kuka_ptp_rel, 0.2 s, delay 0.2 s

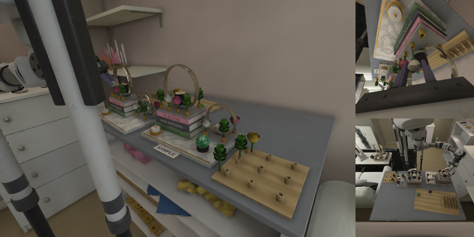R joints -84 82 77 99 65 89 -118, 685 185 182, 11 -56 -82, 98 20 -1, 35. Torso joints 665. Base. Camera -133 -405 351, 88 26 -39, 25 -96 -7

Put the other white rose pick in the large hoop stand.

PTP_REL {A1 0.10, A2 0.06, A3 0.08, A4 -0.17, A5 -0.10, A6 0.26, A7 0.16}
GRIP(32.7)
